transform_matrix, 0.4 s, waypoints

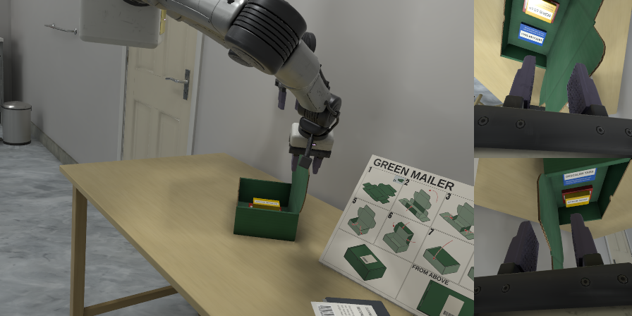R 461 -198 237, 6 44 -89, -99 13 0, 40. L 464 66 334, 0 0 -100, 100 5 0, 40. Base. Camera 158 -1278 542, 12 96 -27, 99 -9 11
right matrix: -0.116 -0.991 0.058 0.461 -0.886 0.130 0.444 -0.198 -0.448 0.000 -0.894 0.237; gripper: 0.040
left matrix: -0.048 0.999 -0.002 0.464 0.999 0.048 0.000 0.066 0.000 -0.002 -1.000 0.334; gripper: 0.040
base: 0.000 0.000 0.000

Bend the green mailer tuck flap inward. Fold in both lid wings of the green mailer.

right matrix: -0.111 -0.992 0.065 0.473 -0.859 0.129 0.495 -0.199 -0.499 -0.001 -0.866 0.235
left matrix: 0.129 0.992 0.004 0.503 0.992 -0.129 0.000 0.032 0.001 0.004 -1.000 0.338
